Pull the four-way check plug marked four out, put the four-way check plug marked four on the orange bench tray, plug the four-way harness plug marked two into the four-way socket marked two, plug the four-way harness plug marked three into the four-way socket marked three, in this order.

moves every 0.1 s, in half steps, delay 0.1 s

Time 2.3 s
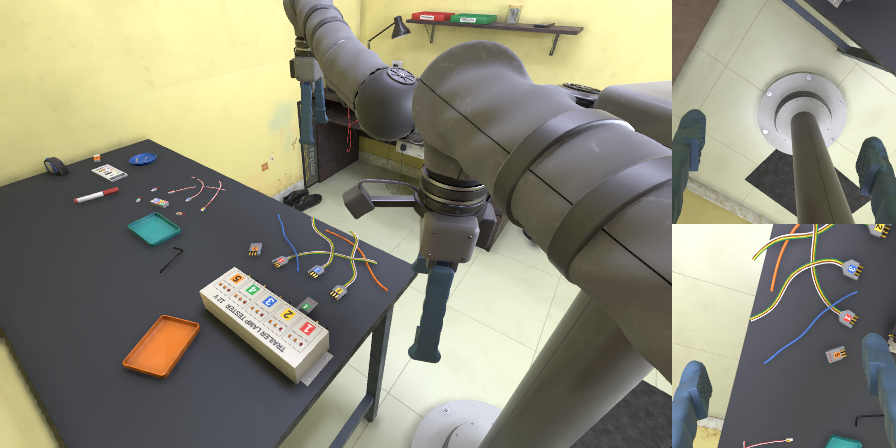C537 R485576446500600500479500402124e517538373 L526587321500600500521500598124e553531242

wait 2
R502500504502502498500
R507500512506504496500
R513500519510506493500
R522500528513508489500
R529500538517512485500
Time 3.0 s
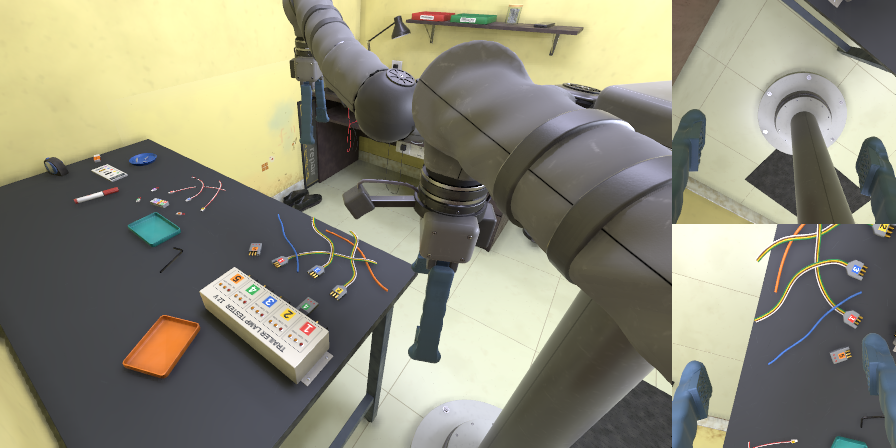C537 R486576447502600502478502403124e517539373 L526587321500600500521500598124e553531242

R538498547523514480500e491542515
R542494553528518478500e489552517
R551488558534520473500e489562519
R555482562538524471500e490568521
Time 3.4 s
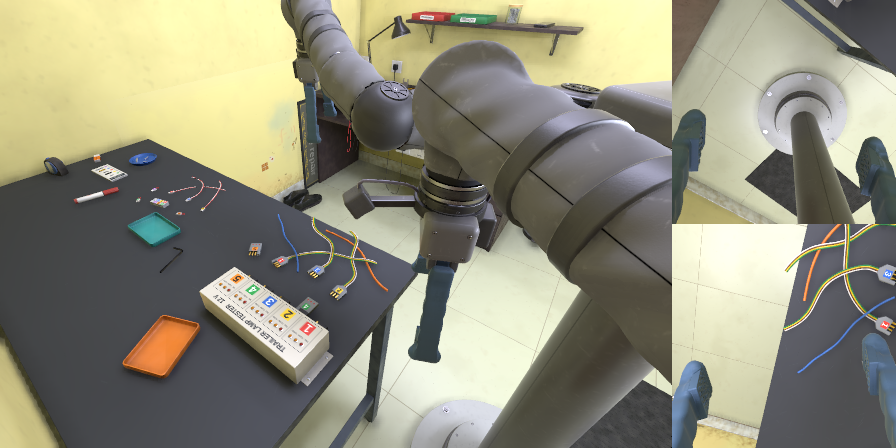C537 R491576453511599512472515405124e516544375 L526587321500600500521500598124e553531242

R561474564544526467500e492574525
R565464563549528464500e492582529
R565452559555528462500e496590530
R564440553563530459500e500596532
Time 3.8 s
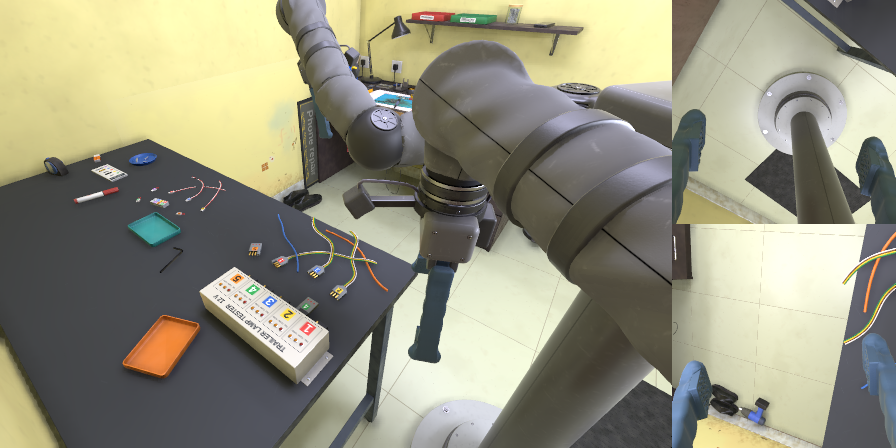C537 R500573463529591530464539415124e514554379 L526587321500600500521500598124e553531242

R561428543569532459500e505604536
R556418528575532456500e511610537
R549408510583530456500e517616543
R537402487589528453500e525622544
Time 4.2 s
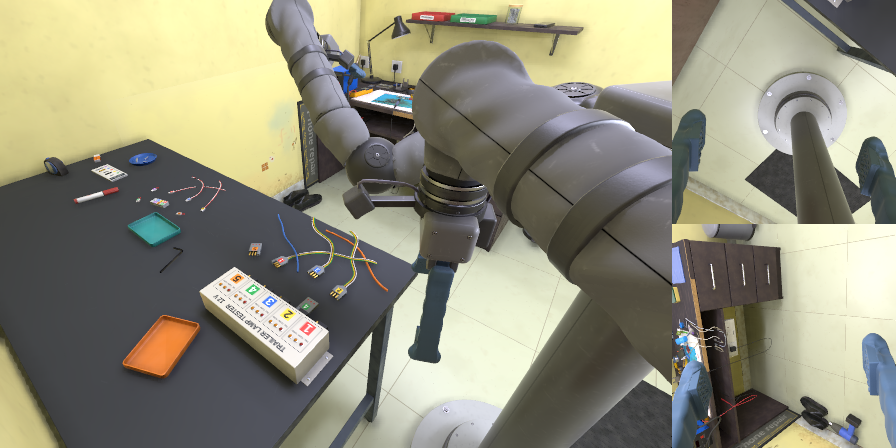C537 R509563470553568551464572440124e515569384 L526587321500600500521500598124e553531242

R523400466595526451500e534626550
R514404447596524447500e542628557
R510412441593522437500e551628570
R508422445582524424500e561628588
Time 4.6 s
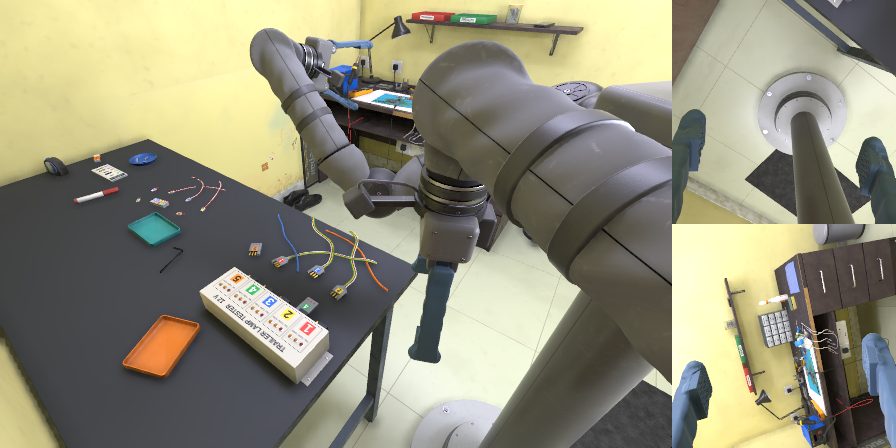C537 R514548467573524564480597486124e519587391 L526587321500600500521500598124e553531242

R507430457565534407500e572624607
R504434470550546394500e584616626
R492436477542562387500e597606641
R472444472537574385500e608592650
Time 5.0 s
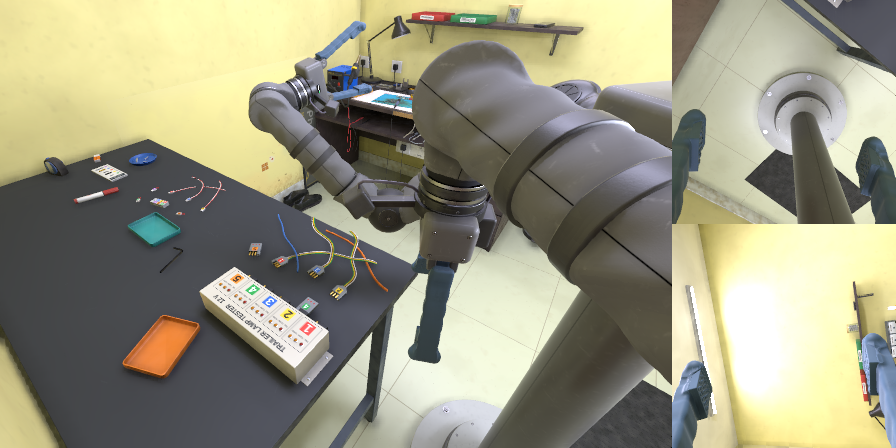C537 R516536460579467552524594523124e529606405 L526587321500600500521500598124e553531242

R445454462540582387500e618576655
R418470448544590390500e627556661
R392482428554598398500e629530669
R376486397565602411500e617494672
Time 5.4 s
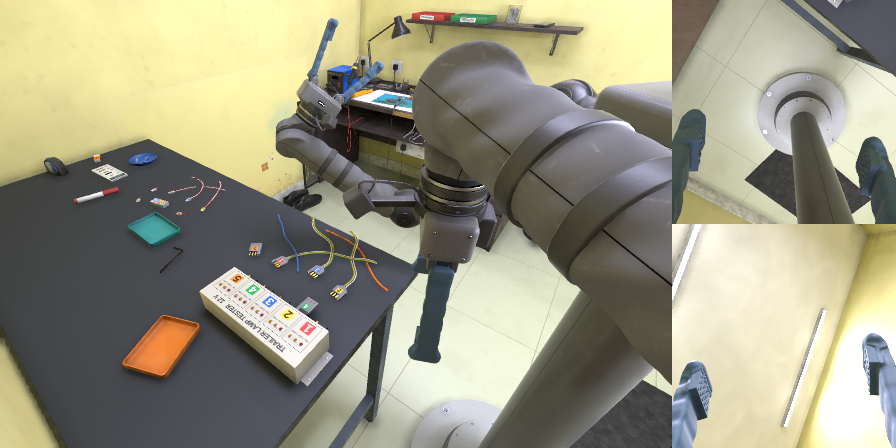C537 R510528455556418512580557517124e545619427 L526587321500600500521500598124e553531242

R371486363577598432500e591456668
R377490333587590455500e564424658
R388504318592582473500e543398645
R396532319597578487500e534382634
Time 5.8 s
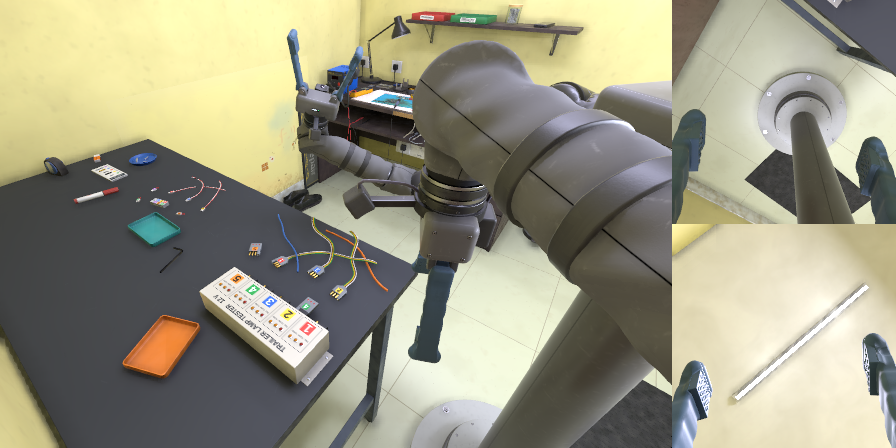C537 R491525437512409461596520483124e560616452 L526587321500600500521500598124e553531242

R405564335600574496500e533370624
R411598356603570504500e533362614
R419626384605566512500e534354602
R432660399614562523500e531348588
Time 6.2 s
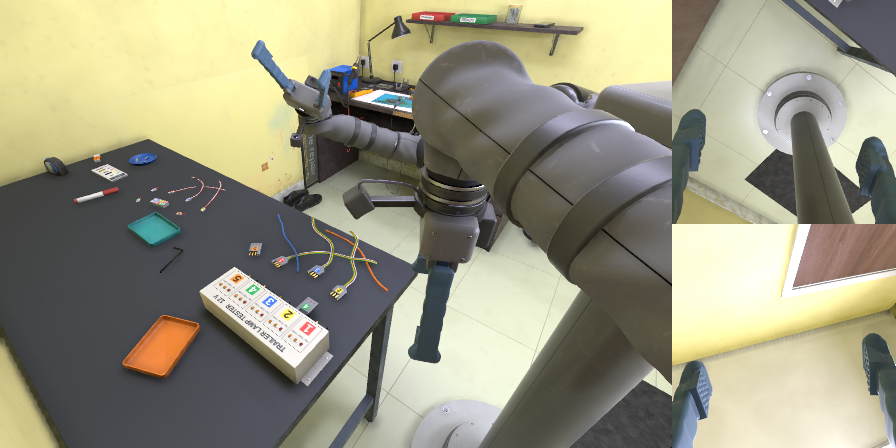C537 R476532411484439423585531458124e565599471 L526587321500600500521500598124e553531242

R458690401623548541500e523360568
R494702396623526555500e507390542
R526698394615504565500e491426519
R547682400605484568500e480454506
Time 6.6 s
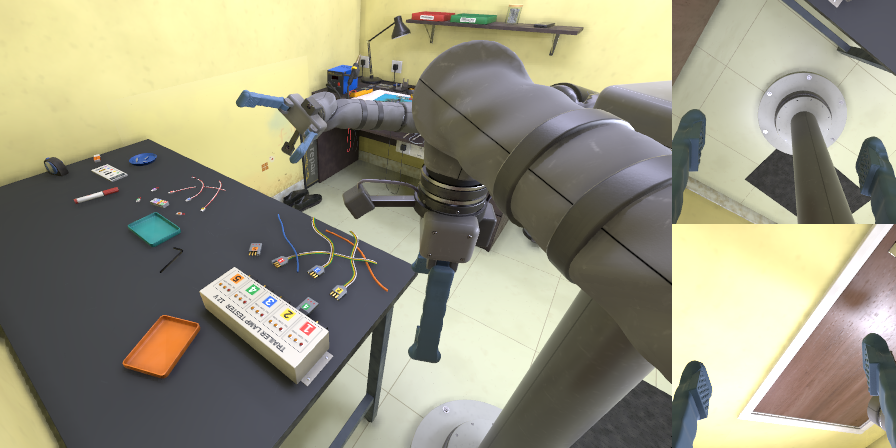C537 R467558394466487407565568466124e568579482 L526587321500600500521500598124e553531242

R555664412596474571500e476470496
R555650428590468569500e473476492
R550638442584464570500e473480492
R545626456577462568500e473480490
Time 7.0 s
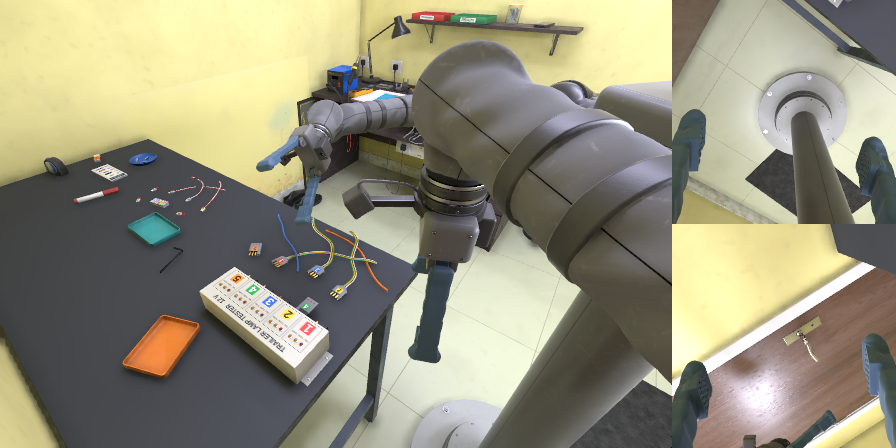C537 R474585380472525407535592514124e565574482 L526587321500600500521500598124e553531242

R538614469573460567500e475482492
R531602482567460565500e477482492
R523590490563462563500e479482492
R518578495559462562500e481482493
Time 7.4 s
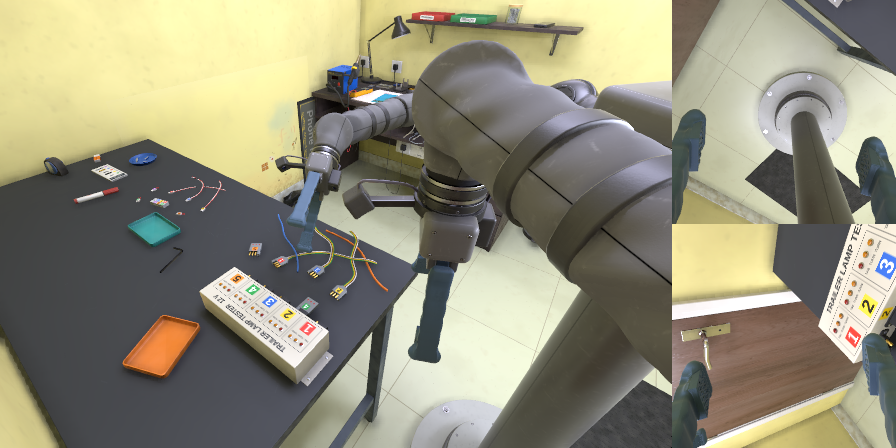C537 R481604374476551418495584554124e561571481 L526587321500600500521500598124e553531242

R514566499555462558500e483484493
R510556503550464554500e483484493
R506546506546466551500e486484495
R502538506544468549500e488484495
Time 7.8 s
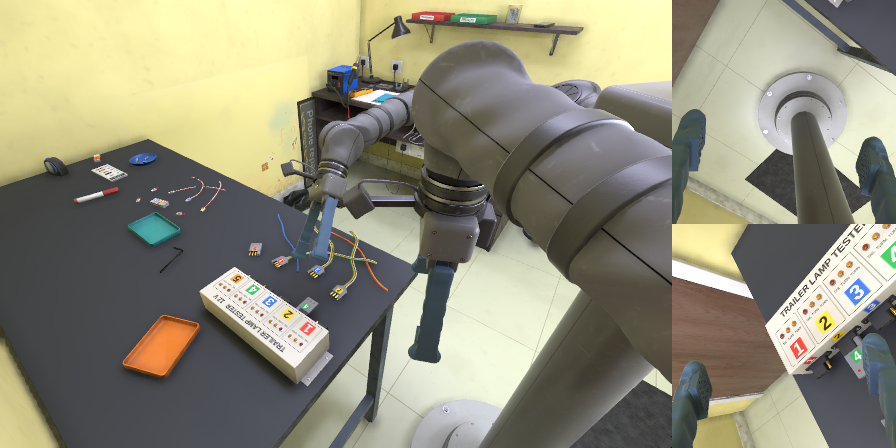C537 R483615373472566430459558571124e558568480 L526587321500600500521500598124e553531242

R500530506540468545500e490486495
R498524506535472539500e490486497
R498518506531474536500e492488497
R498514504527476532500e494488498
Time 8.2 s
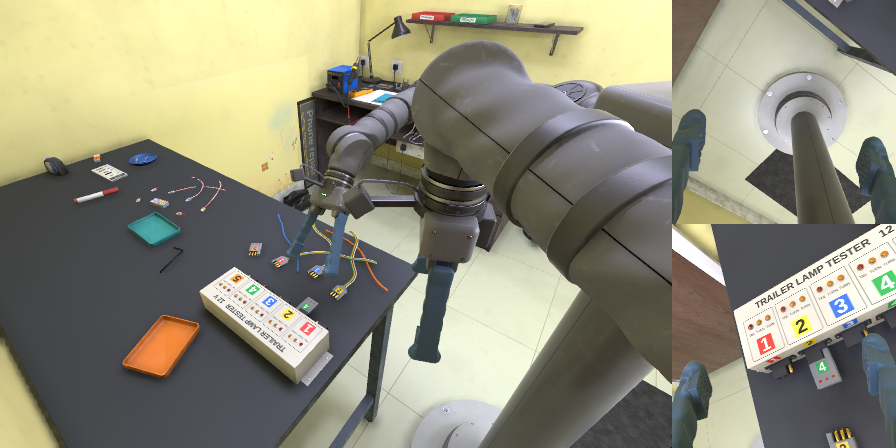C537 R483620374466572440436529571124e557566479 L526587321500600500521500598124e553531242

R498510504522480528500e494490498
R498508502520482523500e496492498
R498506502515486519500e496494498
R500504502513490515500
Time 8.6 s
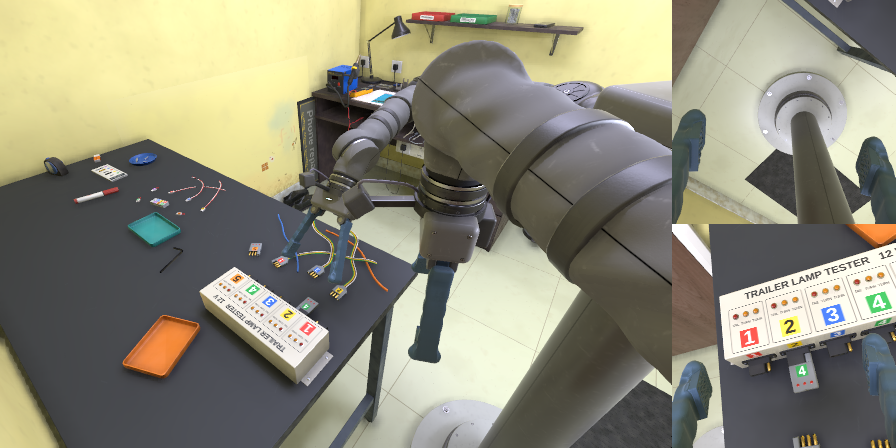C537 R483622375461574445425509566124e556564479 L526587321500600500521500598124e553531242

R500502502509492509500
R500502502504496506500
hold
hold
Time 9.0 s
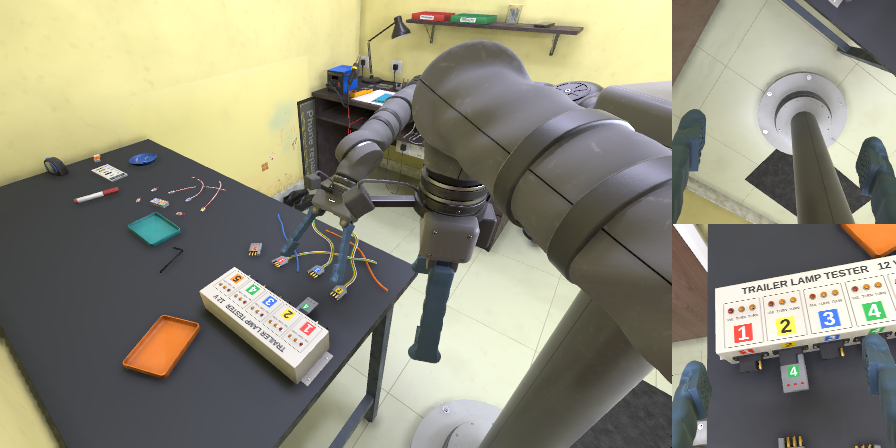C537 R483623375459574447422501562124e555564479 L526587321500600500521500598124e553531242

R500500500
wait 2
R500506498500500500460
R498514496500500500460
R496528494500500500460
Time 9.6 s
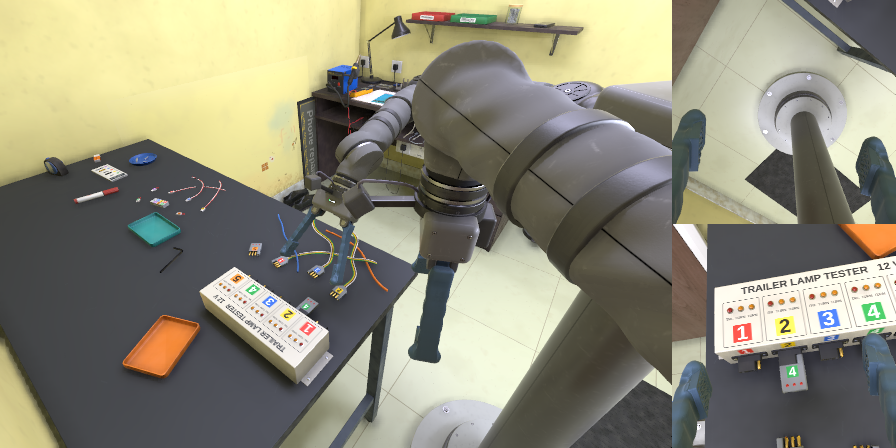C537 R483623375459574447422500562124e556564479 L526587321500600500521500598124e553531242

R493540492
R491548491500500500460
R491554491500500500460
R491558489500500500460
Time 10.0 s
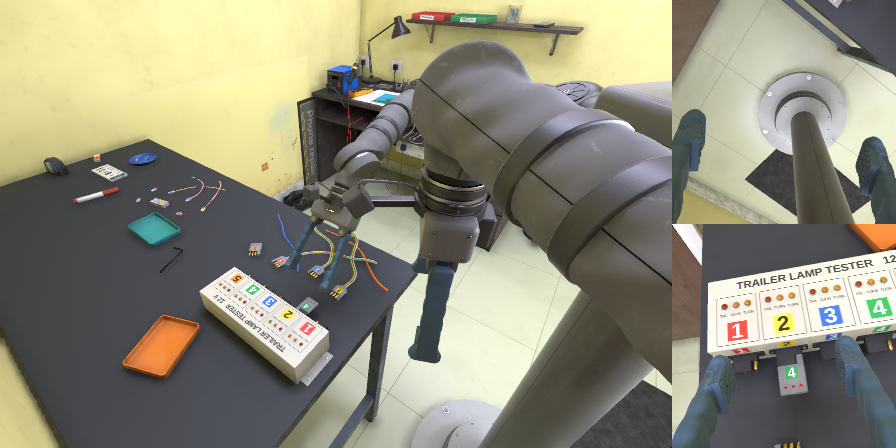C537 R482629374459574447422500562084e554566477 L526587321500600500521500598124e553531242

R489558491500500502460
R491560491
R491560491
R495562492500500500500
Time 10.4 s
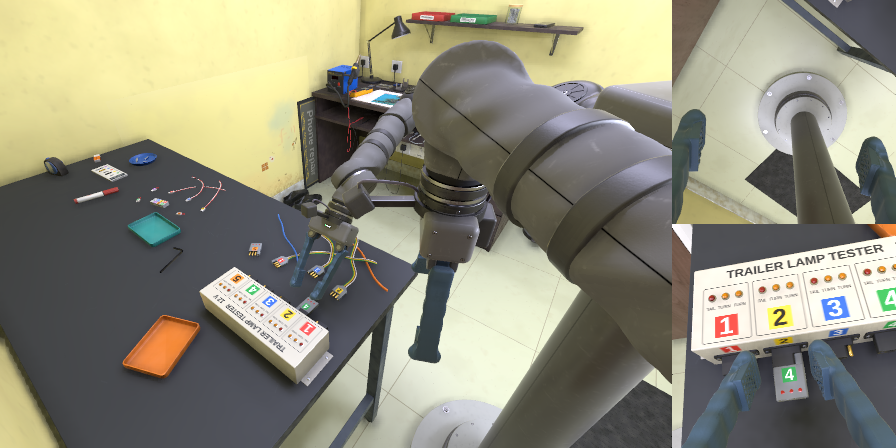C537 R480638372459574447421500562042e552570475 L526587321500600500521500598124e553531242

R496560496
R498550498e491516491
R500538500
R500522500
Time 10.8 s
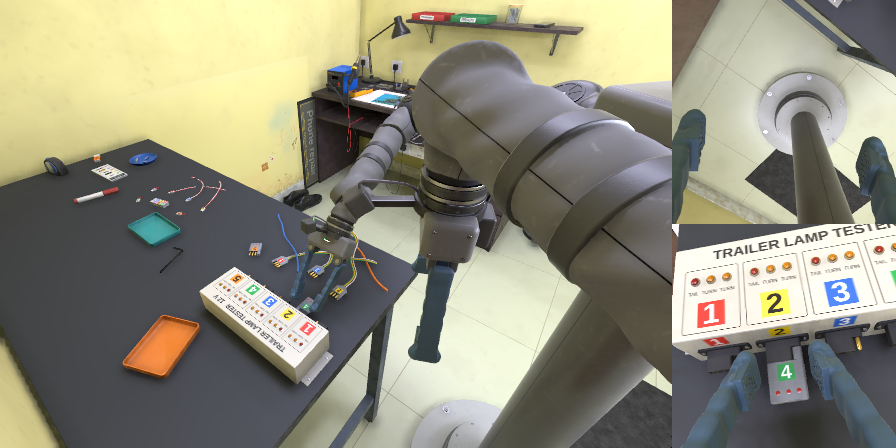C537 R480647372459574447421500562042e551574473 L526587321500600500521500598124e553531242

hold
R500506500
hold
hold
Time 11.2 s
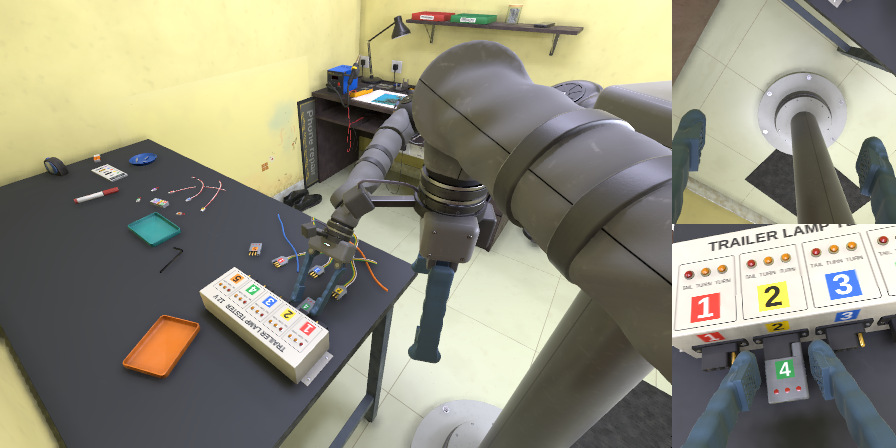C537 R480649371459574447421500562042e550575473 L526587321500600500521500598124e553531242

R500500500500500500460
R500500500500500500460
R500500500500500500460
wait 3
R500500500500500500467
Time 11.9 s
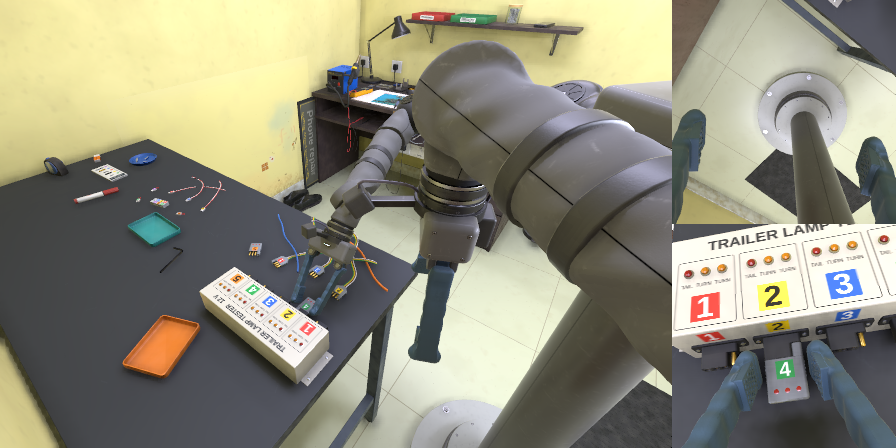C537 R480649371458574447421500562033e550575473 L526587321500600500521500598124e553531242

hold
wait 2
R502504506502484498500
R505506510502474498500
R507506510502492498500
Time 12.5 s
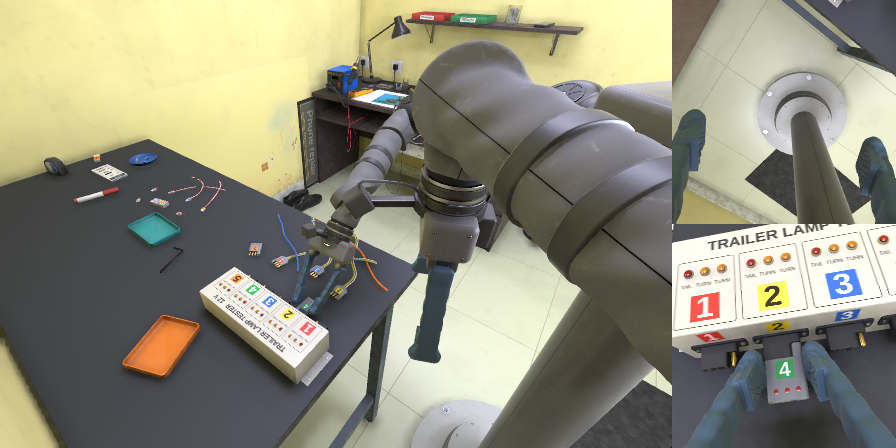C537 R480649371459574447421500561032e550575473 L526587321500600500521500598124e553531242

R509506509502524498500e512518503
R507506510502542500500
R507506510502520498500
R507506510502482498500
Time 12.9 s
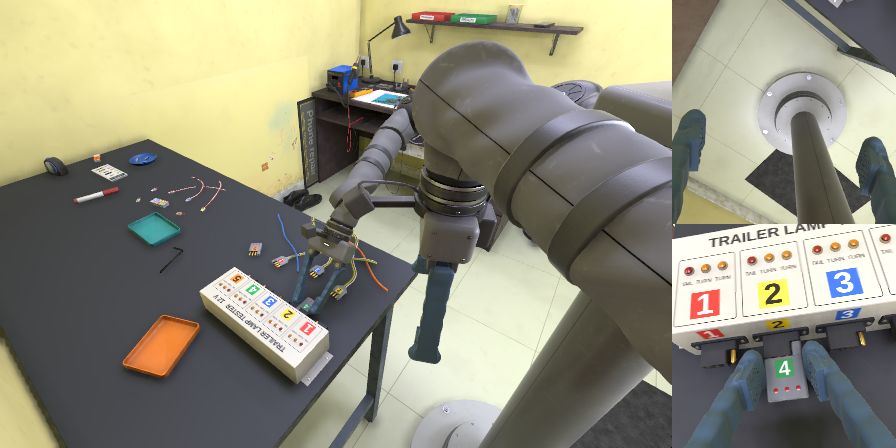C537 R480649372458575448423500563032e551576473 L526587321500600500521500598124e553531242

R505504508502464498500
R507506508500486498500e504496506
R507506508502522498500e510518501
R507504508502536500500e512524501
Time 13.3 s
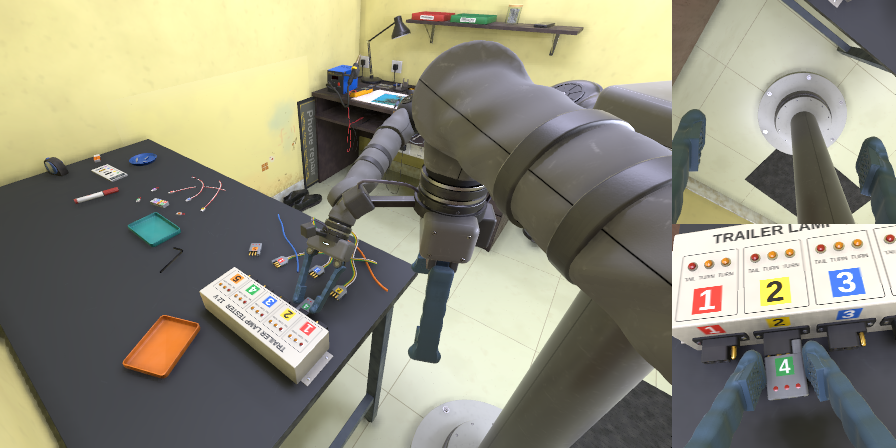C537 R480649372462575445418500557032e551575473 L526587321500600500521500598124e553531242

R507506508502512498500
R505506508500476498500
R505504508500468498500
R507506508500496500500e508502505
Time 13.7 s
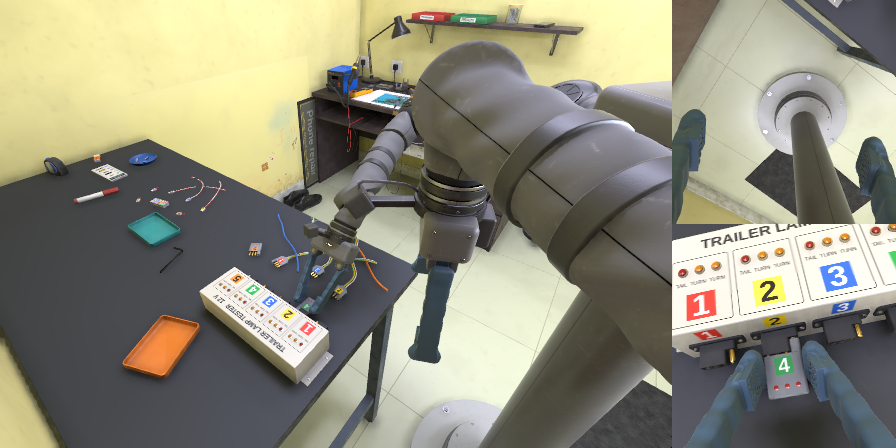C537 R480649372458575449423500564032e552577473 L526587321500600500521500598124e553531242

R507506508502532500500e512524501
R507504508502530500500
R507506508502500498500
R505506508500466498500
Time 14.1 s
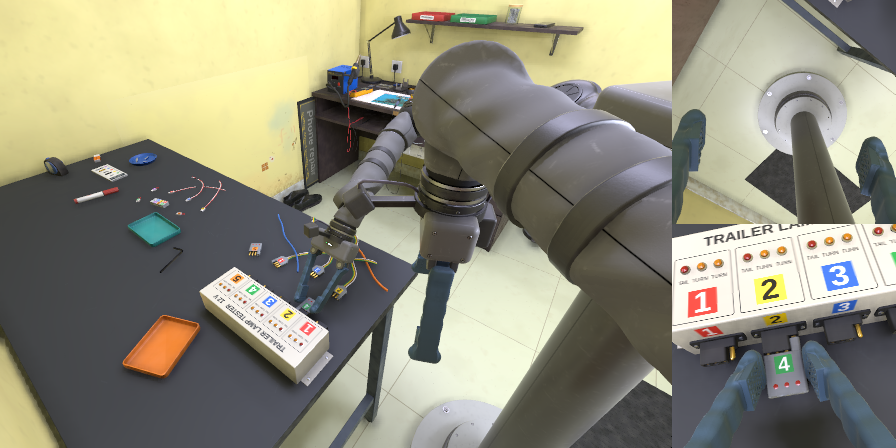C537 R481649373456575450425500566032e553578473 L526587321500600500521500598124e553531242

R505506508500474498500
R507506508502506498500e508510503
R507506508502536498500
R507506508502524498500
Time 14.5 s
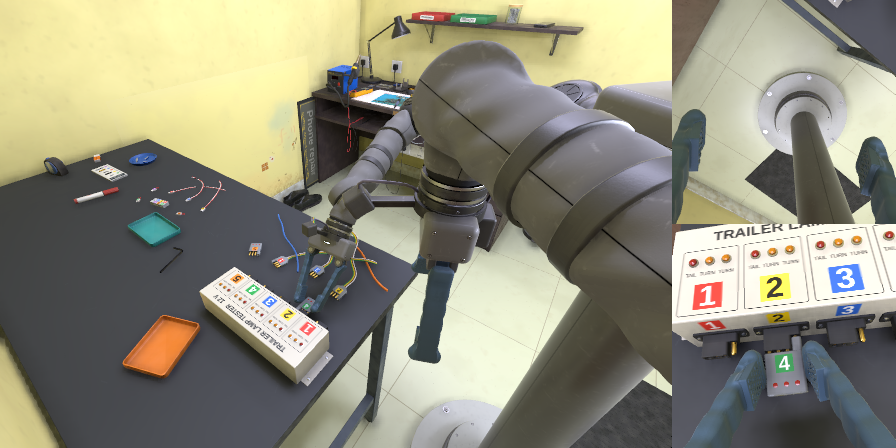C537 R481649373461574446419500558032e552576474 L526587321500600500521500598124e553531242

R505506508500488498500
R503504510500466498500
R505506508500486500500e504496506
R507506508502522500500e510518501
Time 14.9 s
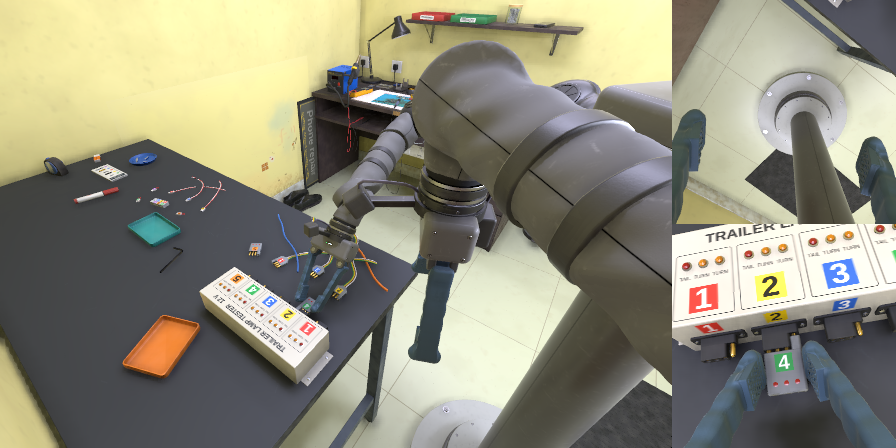C537 R481649373460575447420500560032e553578474 L526587321500600500521500598124e553531242

R507504508502536500500
R507506510502518498500
R507504512500494498500
R507504514
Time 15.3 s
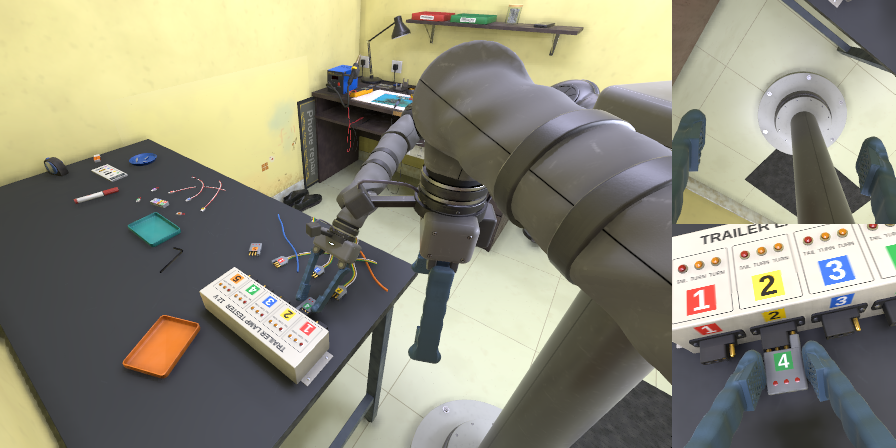C537 R481649373455575451426500567032e554580474 L526587321500600500521500598124e553531242

R509504513
R509504513
R509504513502498498500
hold
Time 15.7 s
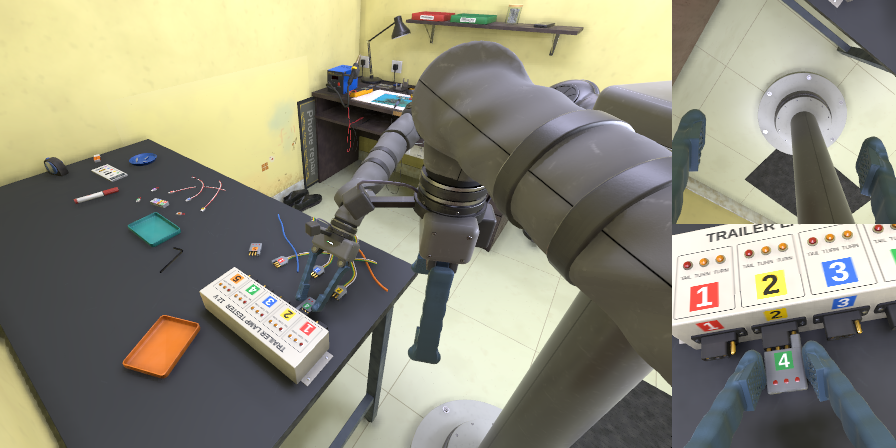C537 R481649374458574448422500563032e555579474 L526587321500600500521500598124e553531242

hold
hold
R505506512504484498500
R503506512504474498500
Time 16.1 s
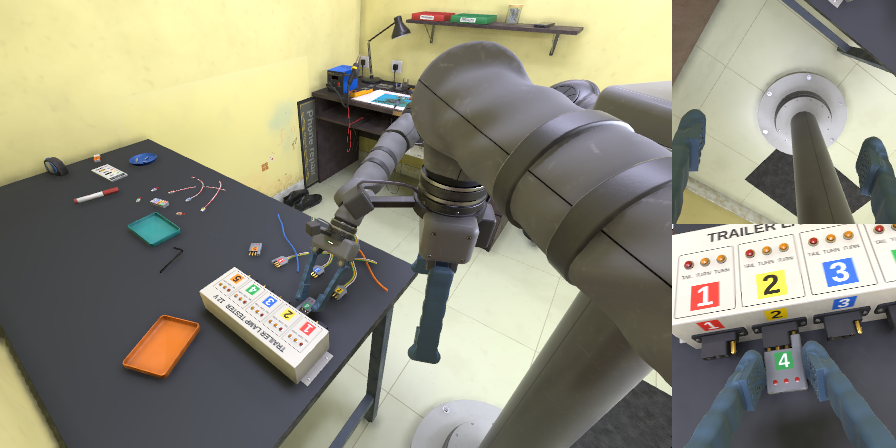C537 R482649374458574447422500562032e555579475 L526587321500600500521500598124e553531242

R505506510504492498500e502500502
R509506507504526498500e510520499
R509506507502540498500
R507506510502514498500
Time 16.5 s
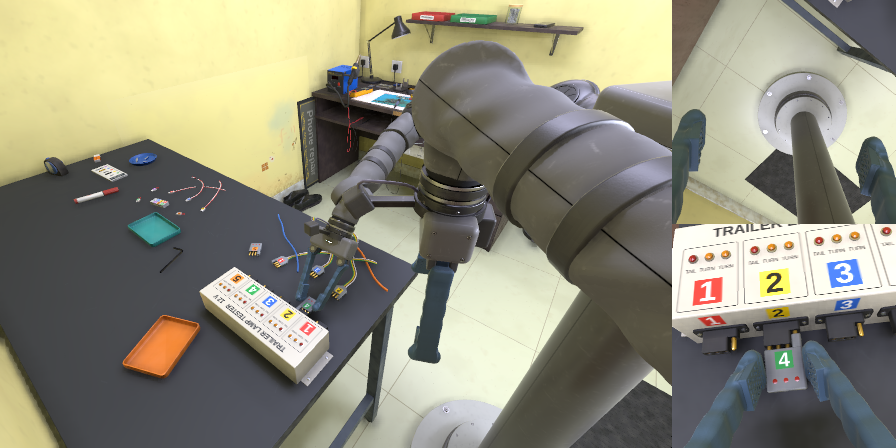C537 R482649374459575448421499561032e555579474 L526587321500600500521500598124e553531242

R503506512500474498500
R503506512500470498500
R505506510500500498500e508504503
R508506505502536498500
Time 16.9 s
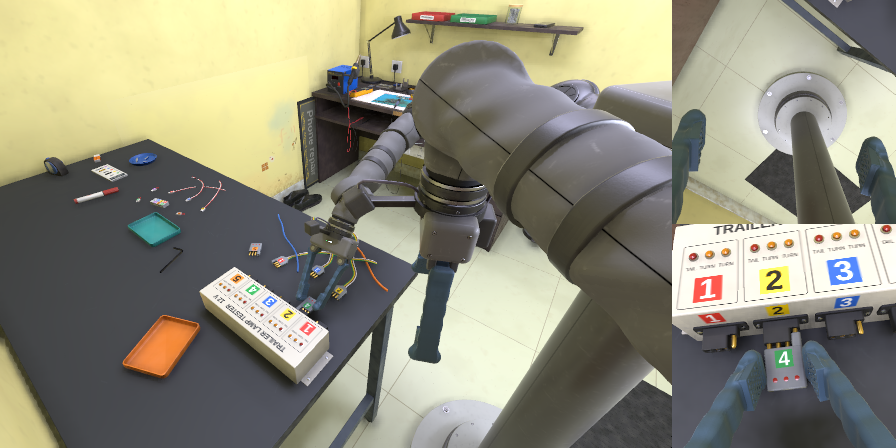C537 R482649374462574445418500557032e555579475 L526587321500600500521500598124e553531242

R507504508502528498500
R505506508502494498500
R501504510500464498500
R503504510500482498500e504496504
